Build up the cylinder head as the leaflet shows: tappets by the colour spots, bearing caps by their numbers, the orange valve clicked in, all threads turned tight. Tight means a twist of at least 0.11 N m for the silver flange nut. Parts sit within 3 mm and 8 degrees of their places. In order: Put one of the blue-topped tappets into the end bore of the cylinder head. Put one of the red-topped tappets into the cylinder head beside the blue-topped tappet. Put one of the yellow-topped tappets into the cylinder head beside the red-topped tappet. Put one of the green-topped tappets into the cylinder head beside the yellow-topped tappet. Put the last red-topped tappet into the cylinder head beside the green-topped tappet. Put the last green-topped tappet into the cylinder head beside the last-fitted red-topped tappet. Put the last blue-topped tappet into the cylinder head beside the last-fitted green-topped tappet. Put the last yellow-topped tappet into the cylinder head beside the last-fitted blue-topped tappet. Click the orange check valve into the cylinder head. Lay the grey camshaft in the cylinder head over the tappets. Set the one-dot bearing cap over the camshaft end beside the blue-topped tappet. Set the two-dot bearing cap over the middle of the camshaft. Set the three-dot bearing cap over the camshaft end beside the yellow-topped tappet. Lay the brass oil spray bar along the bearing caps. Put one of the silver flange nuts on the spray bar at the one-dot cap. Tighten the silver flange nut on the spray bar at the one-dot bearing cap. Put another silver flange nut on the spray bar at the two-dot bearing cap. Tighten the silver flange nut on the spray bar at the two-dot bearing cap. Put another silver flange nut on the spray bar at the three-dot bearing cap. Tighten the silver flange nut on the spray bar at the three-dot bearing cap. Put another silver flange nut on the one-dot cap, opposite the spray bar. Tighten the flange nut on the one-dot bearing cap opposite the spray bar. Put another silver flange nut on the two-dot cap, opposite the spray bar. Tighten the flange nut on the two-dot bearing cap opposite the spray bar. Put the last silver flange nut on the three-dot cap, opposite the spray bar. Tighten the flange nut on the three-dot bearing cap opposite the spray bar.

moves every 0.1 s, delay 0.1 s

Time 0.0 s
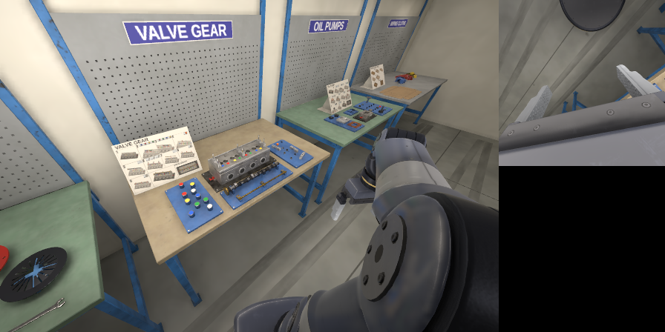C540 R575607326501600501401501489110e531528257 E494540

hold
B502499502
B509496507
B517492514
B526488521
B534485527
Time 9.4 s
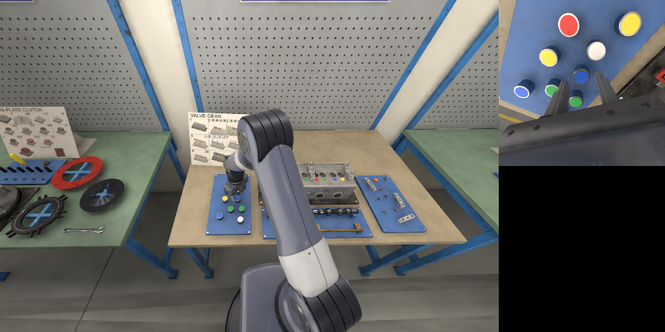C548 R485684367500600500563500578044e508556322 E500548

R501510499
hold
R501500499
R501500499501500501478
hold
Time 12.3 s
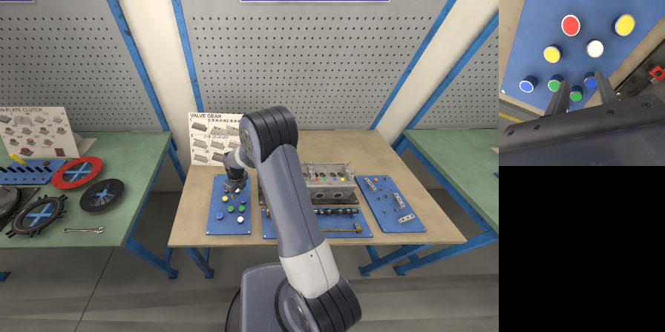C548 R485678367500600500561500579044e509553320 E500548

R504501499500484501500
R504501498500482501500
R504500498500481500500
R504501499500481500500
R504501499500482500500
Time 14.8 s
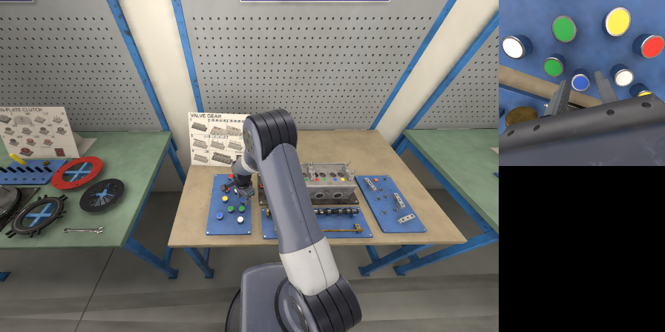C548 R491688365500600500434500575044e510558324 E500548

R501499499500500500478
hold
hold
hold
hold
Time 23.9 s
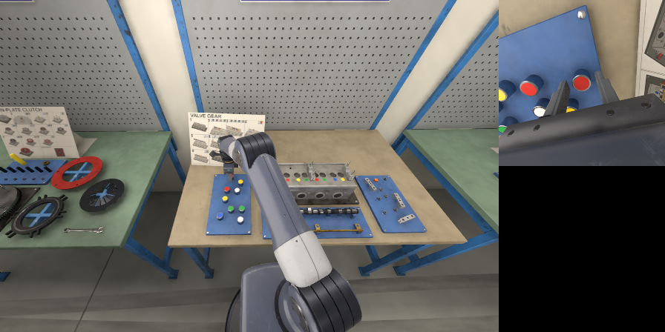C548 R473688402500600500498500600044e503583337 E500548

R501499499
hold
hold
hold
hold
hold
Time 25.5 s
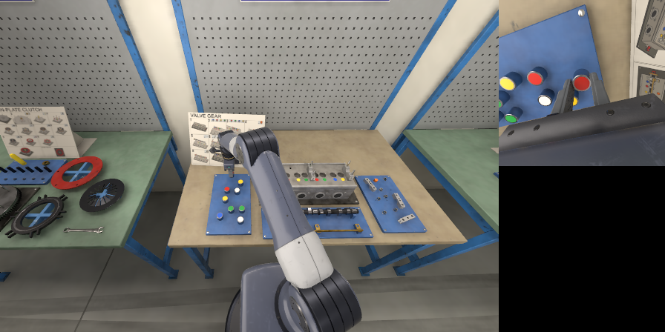C548 R476679401500600501498499600028e506575335 E500548

R539465491
R542467491
R542468491499500500500
R542468491
R542467491
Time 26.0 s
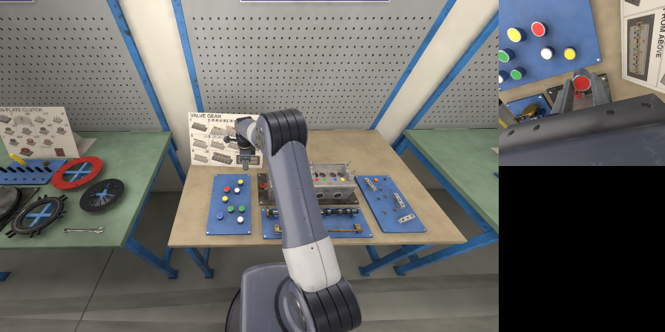C548 R496660397500600500498500600028e518558328 E500548

R543467491
R542470491500500500500
R545475490
R548483489
R549497490
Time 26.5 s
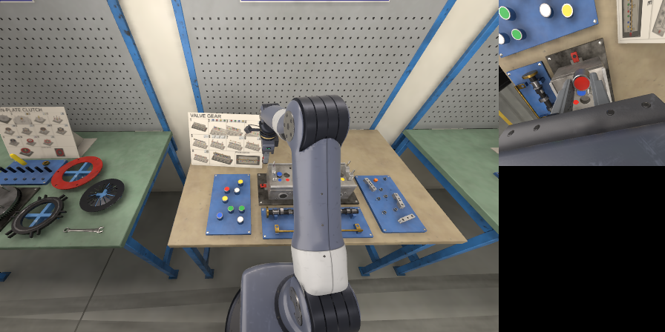C548 R520644393499600500498500600028e531546319 E500548

R546511490
R538525492
R528533493
R517531496
R509523497
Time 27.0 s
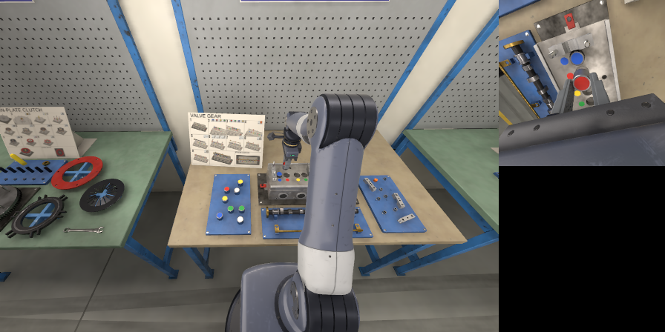C548 R542652389500600500498500600028e540546319 E500548

R504512498
hold
hold
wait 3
R499499499
hold
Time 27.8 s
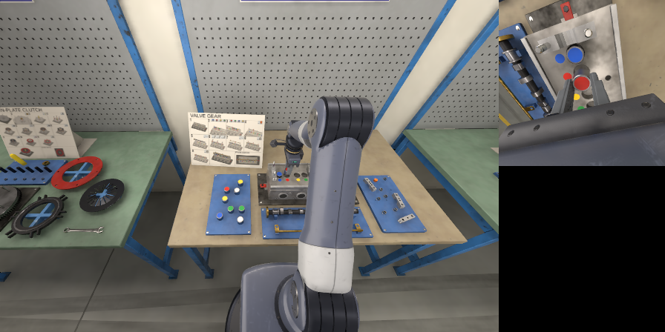C548 R545659388500600500498500600028e542548321 E500548

hold
hold
R501500499
R501503499
R501505499
R500505499
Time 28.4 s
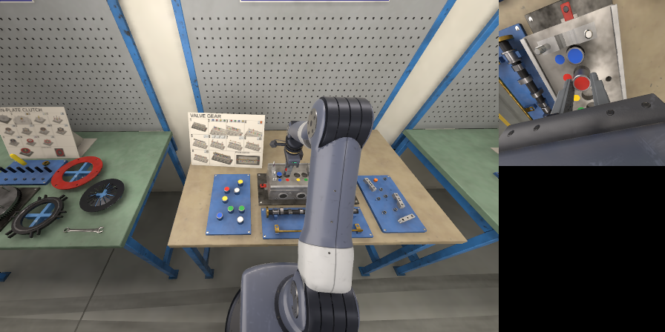C548 R544660388500600500498500600028e542549322 E500548

R500504499
R500504499
R501505499
R501505499
R501504499
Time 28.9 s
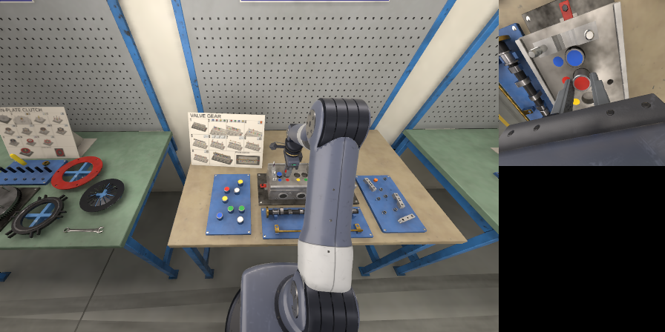C548 R544663388500600500498500600028e542550323 E500548

R500504499
R500504499
R500505499
R500505499
R500504499
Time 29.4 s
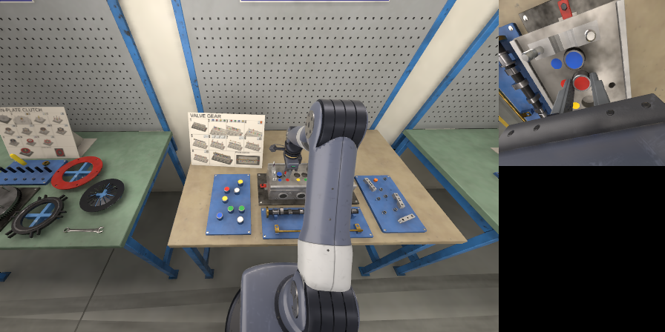C548 R544666388500600500498500600028e542551325 E500548

R500503499
hold
hold
R501500499
R501500499500500500513
R500499499
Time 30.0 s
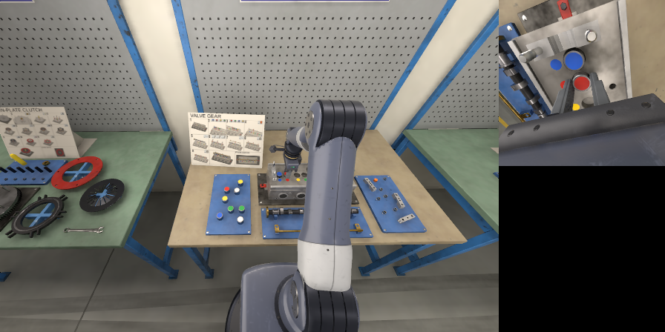C548 R544667388500600500498500600029e542552325 E500548

R500499499
hold
R500497499
R499487500
R496475500500499500500
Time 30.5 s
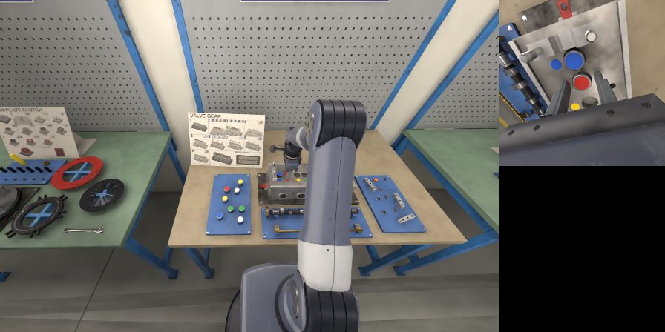C548 R544666388500600500498500600041e542551325 E500548

R488464500500497501500
R478458501500496501500
R465466501500494500500
R456479502500492500500
R452497503500491500500
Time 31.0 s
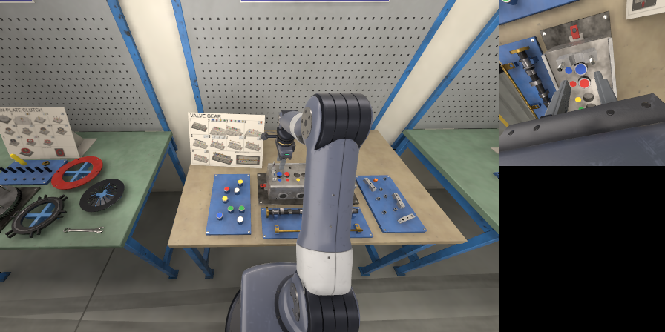C548 R531648389500600500490500600041e537545317 E500548

R452512504500491500503
R455525503500492500500
R460533502500493500500
R462536502500494501500
R462537502500494501500
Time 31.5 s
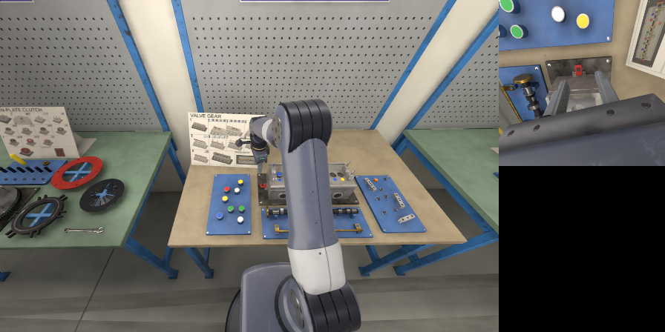C548 R507659391500600500475500597044e525551322 E500548

R463535502501493500500
R466533501501494500500
R473526501500495501500
R482518501500496501500
R491509500
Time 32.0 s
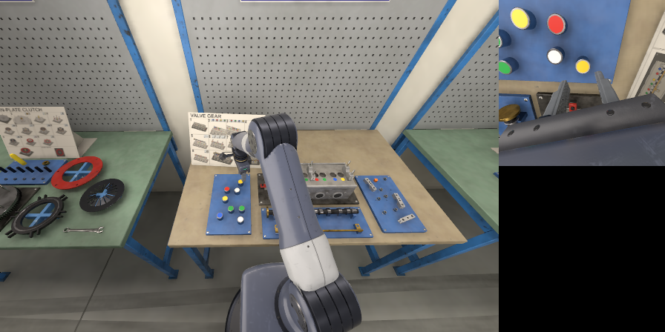C548 R488676392500600499464501593044e513564330 E500548

hold
hold
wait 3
R502498499
hold
hold
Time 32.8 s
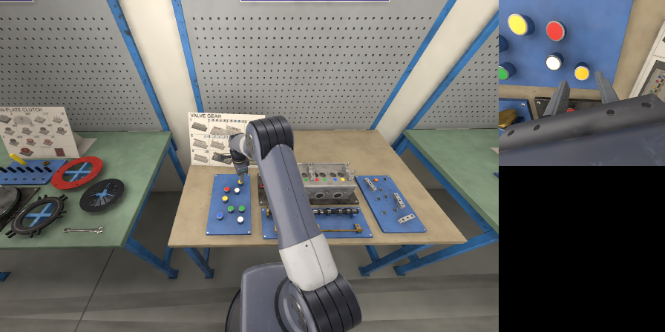C548 R487678392500600500464500593044e511566331 E500548

hold
R501510499
R501521499
R501522499
R501517499
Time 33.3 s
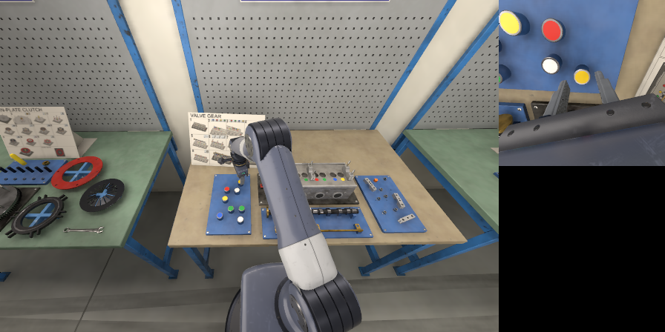C548 R487684392500600500464500593044e511568333 E500548

R502510499
R501503499
R501500499
hold
R501499499500500500477
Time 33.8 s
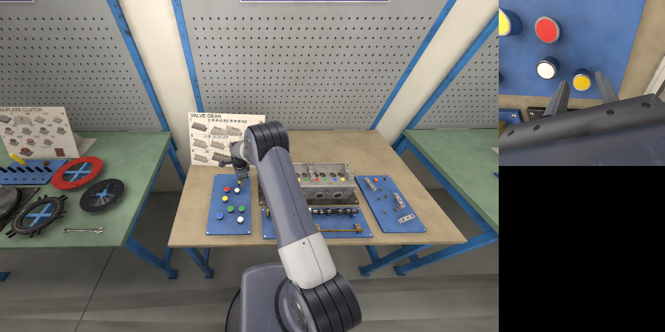C548 R487688392500600500464500593044e510571335 E500548

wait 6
R501499499500500500504
hold
hold
hold
hold
R501488499
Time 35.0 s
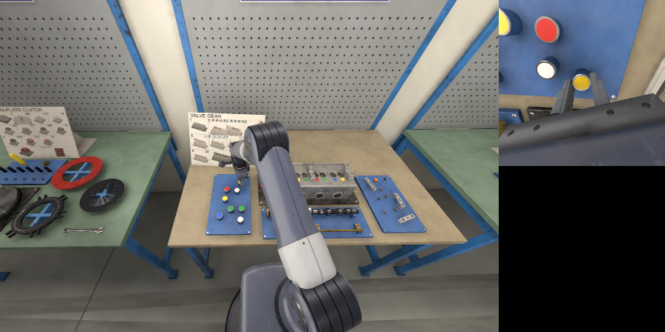C548 R487688392500600500464500593028e510572335 E500548

R503475499
R510464499501502500500
R519459498500503500500
R527457498500504500500
R533459497500505500500
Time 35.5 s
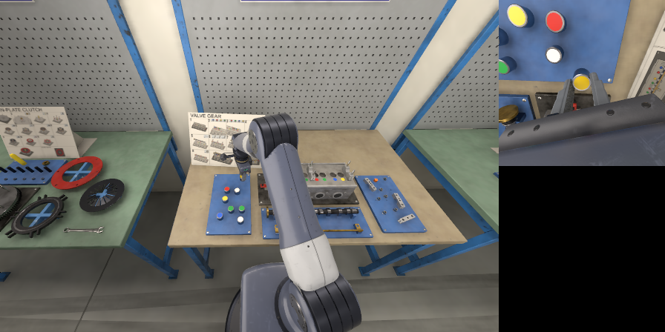C548 R492674392500600500466500594028e514562330 E500548

R535460497500505500500
R535461497500504500500
R535461497499505500500
R536462497499505500500
R540468497500505500500
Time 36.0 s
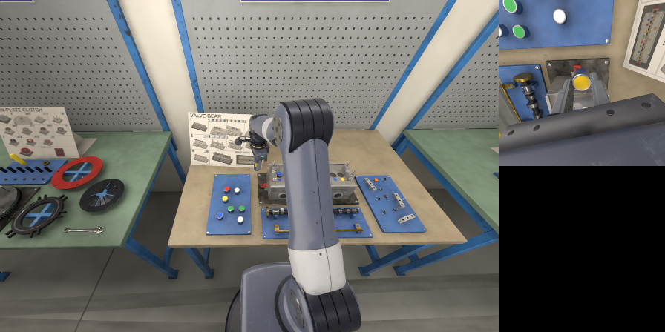C548 R510652391499600500475500597028e526549321 E500548

R545476496500506500500
R549488496500507500500
R550501496500507499500
R548513496500507499500
R545521496500507500500
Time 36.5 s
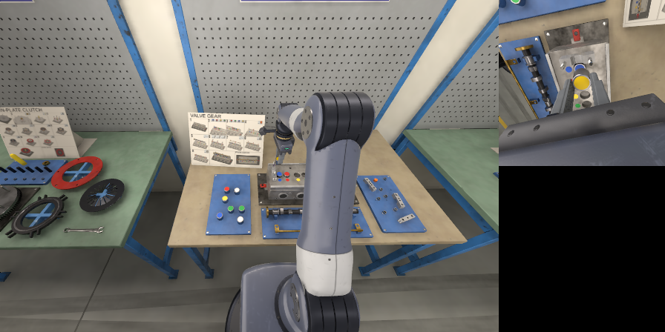C548 R535643390499600500487500599028e537543316 E500548

R542525497500506500500
R537526497500505499500
R526523497500504499500
R514518498
R506510499501501500500
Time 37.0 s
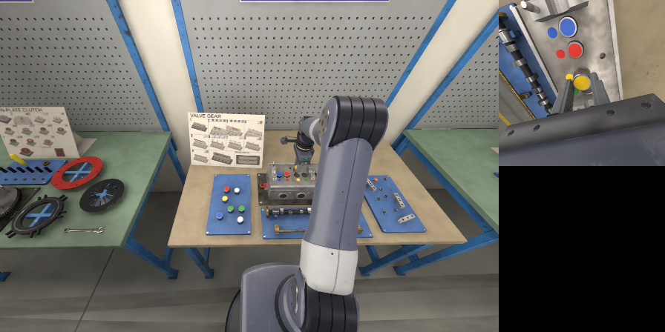C548 R556656389500600500497500600028e547548321 E500548

hold
hold
hold
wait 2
R499499499
hold
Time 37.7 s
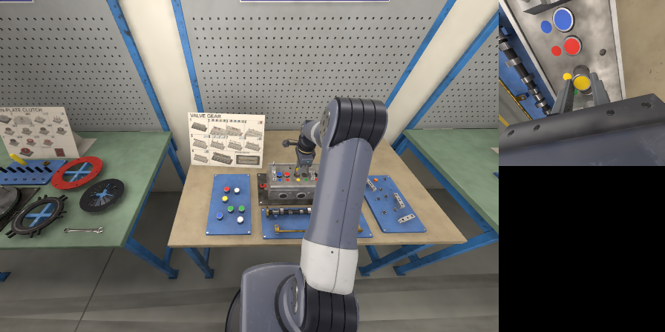C548 R557659389500600500498500600028e548549322 E500548

hold
hold
R500501499
R500503499
R501504499
R502505499
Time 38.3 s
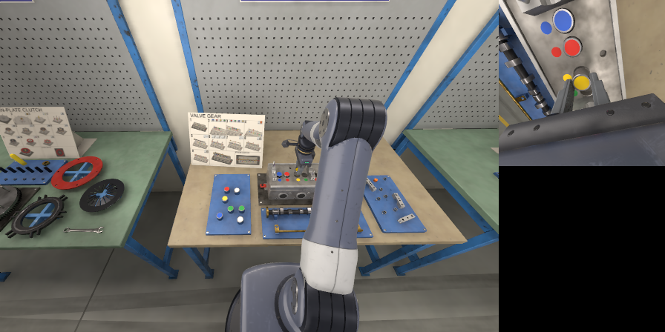C548 R557660389500600500498500600028e548549322 E500548

R501505499
R501504499
R501504499
R500504498
R500505498
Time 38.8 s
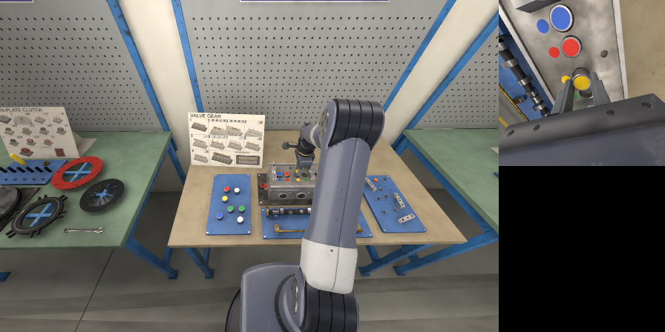C548 R557663389500600500498500600028e548551323 E500548

R500505499
R500505499
R500504499
R500504499
R500505499
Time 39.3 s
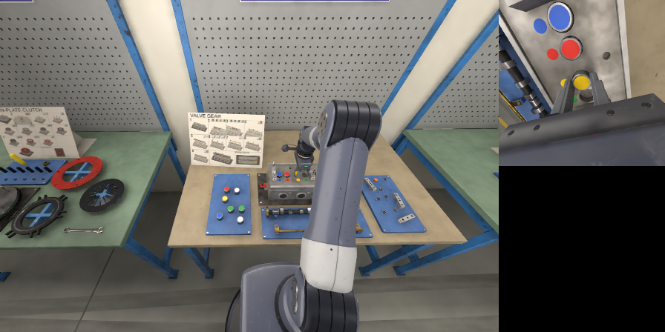C548 R557666388500600500498500600028e548552325 E500548

R500504499
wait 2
R500501499
R500500499499500500514
hold
R500500499500500500500
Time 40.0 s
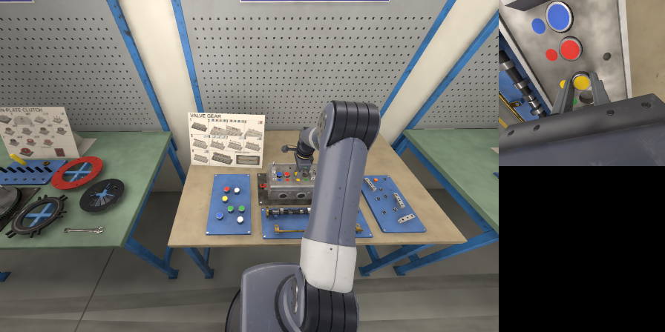C548 R557666389500600500498500600029e548553325 E500548

hold
R500497499
R498487497
R492476495
R479470489
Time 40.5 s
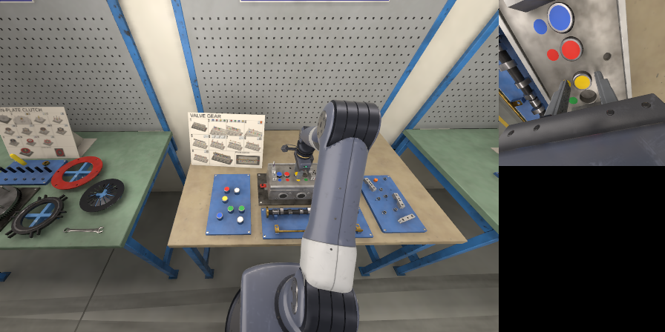C548 R557664388500600500498500600042e548551324 E500548

R467470482
R460470478
R458474477
R456481477
R453490476
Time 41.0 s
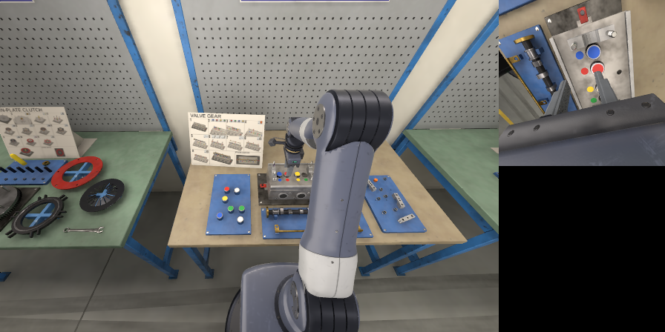C548 R539649379500600500498500600042e539540311 E500548

R454503475
R454513475
R459525478
R463533480
R465536481500500500500
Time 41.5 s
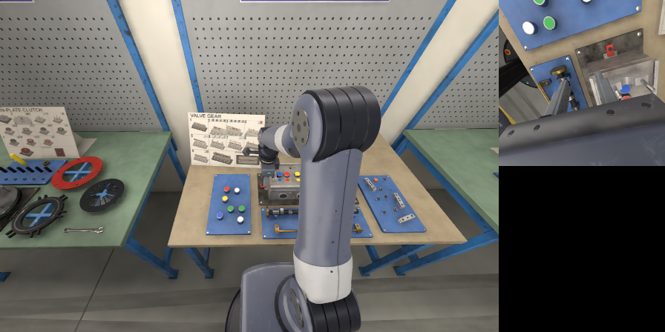C548 R514653366500600500498500600042e528537305 E500548

R466536481
R467536482
R469533483
R475526486
R483518490
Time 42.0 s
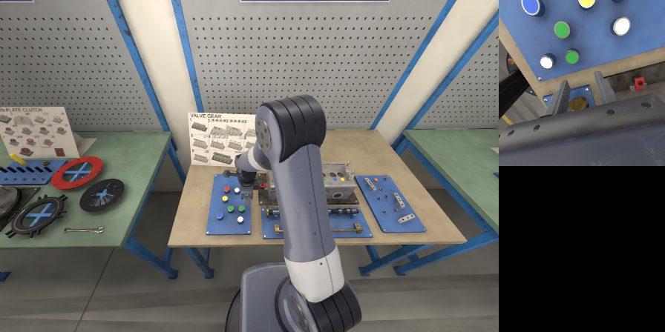C548 R495673356500600500498500600042e515545312 E500548

R492509495
hold
hold
hold
hold
hold
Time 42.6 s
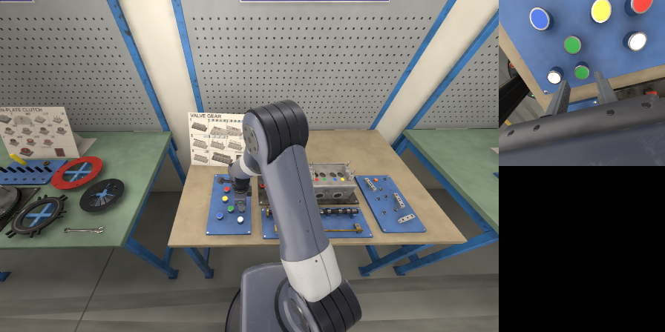C548 R490678354500600500498500600042e511548314 E500548

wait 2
R501510499
R501521499
R500523500
R500518500
R501510499
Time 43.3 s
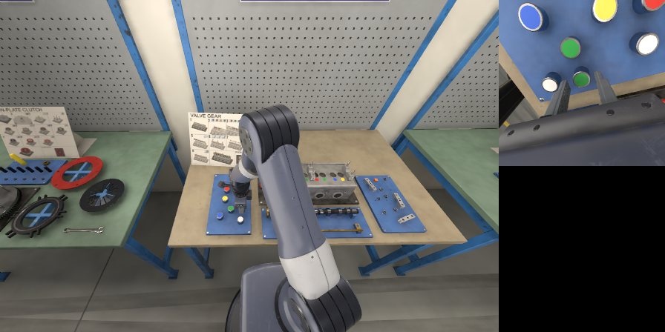C548 R490686354500600500498500600042e509552318 E500548

R501503499
hold
hold
R501499500500500500479
hold
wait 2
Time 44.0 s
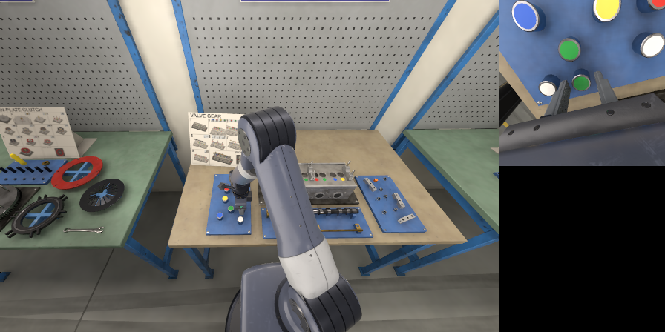C548 R490688354500600500498500600042e508554320 E500548

hold
hold
hold
hold
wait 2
R501488499500500500504
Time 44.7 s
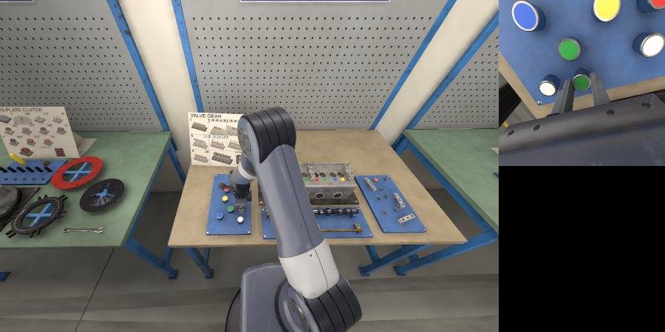C548 R490688354500600500498500600028e508554320 E500548

R503476500
R509466503
R517461507
R526460510
R531462513
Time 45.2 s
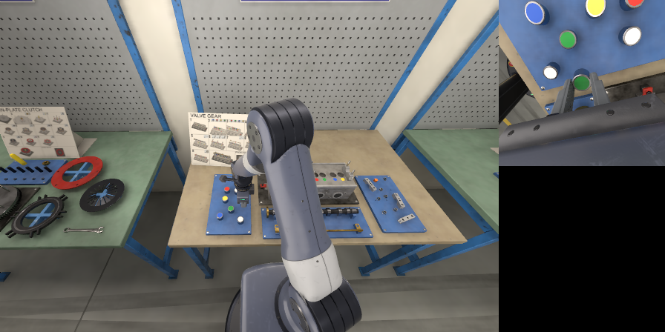C548 R494674356500600500498500600028e514545313 E500548

R532464514
R533464514500500500500
R533464514
R533465514
R535468516
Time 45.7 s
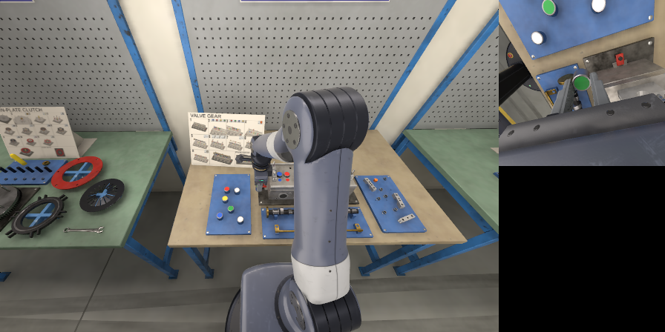C548 R511654363499600500498500600028e527537304 E500548

R537472517
R542482518
R545491519
R546498520
R546500520
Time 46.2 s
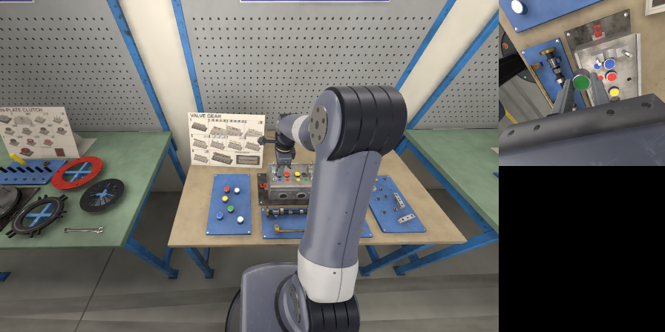C548 R533642374500600500498500600028e537536304 E500548

R546500521
R546500520
R546504520
R542511518
R527525512
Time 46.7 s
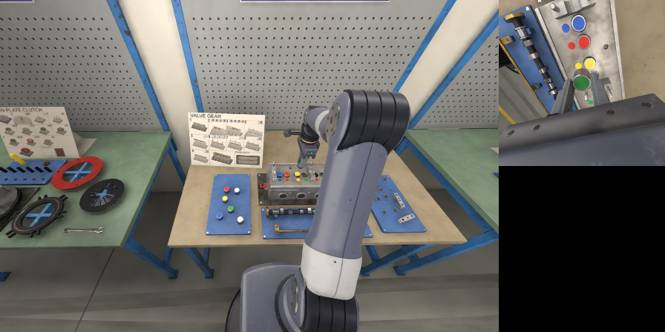C548 R558642385500600500498500600028e547542313 E500548

R513536505
R504533500501500500500
R500523499
R499512498
hold
